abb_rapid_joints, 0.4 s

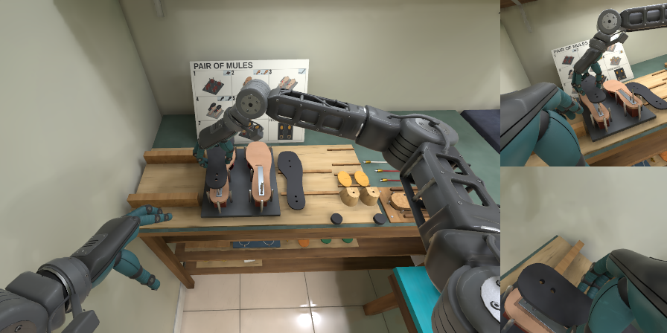R joints 70 65 -67 96 95 -59 -24, 580 -300 1029, 4 -1 -100, 64 76 2, 47, tips 16 15 124, 24 78 125, 6 77 125, -10 43 55. L joints 36 7 -28 120 50 -93 19, 437 -51 1107, -14 -39 -91, -70 69 -18, 96, tips 15 12 123, 21 -106 124, 4 -106 125, -13 -107 122. Torso joints 362. Head -46 50. Camera 213 -56 1522, 44 -46 -77, -72 -69 0
T_ROB_R: MoveAbsJ [70.2,65.4,-67.1,96.5,95.3,-59.4,-24.3], vmax, fine, tool0;
T_ROB_R: g_MoveTo 47.2;
T_ROB_R: Set_thumb [15.5,15.4,124.4];
T_ROB_R: Set_index [24.2,77.8,125.4];
T_ROB_R: Set_middle [6.2,77.4,125.0];
T_ROB_R: Set_ring [-9.9,42.8,55.3];
T_ROB_L: MoveAbsJ [35.9,7.1,-28.2,120.2,49.9,-93.1,19.5], vmax, fine, tool0;
T_ROB_L: g_MoveTo 96.0;
T_ROB_L: Set_thumb [15.0,12.0,123.1];
T_ROB_L: Set_index [21.1,-105.7,124.2];
T_ROB_L: Set_middle [4.0,-106.2,125.3];
T_ROB_L: Set_ring [-12.5,-106.9,121.5];
Set_torso [362.2];
Set_head [-46.4,50.3];

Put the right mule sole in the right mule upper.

T_ROB_R: MoveAbsJ [70.0,65.4,-67.5,97.1,93.8,-59.1,-23.6], vmax, fine, tool0;
T_ROB_R: g_MoveTo 32.8;
T_ROB_R: Set_thumb [19.4,61.1,107.2];
T_ROB_R: Set_index [21.8,53.0,119.4];
T_ROB_R: Set_middle [5.4,53.6,116.8];
T_ROB_R: Set_ring [-9.8,41.9,55.8];
Set_head [-46.3,50.3];
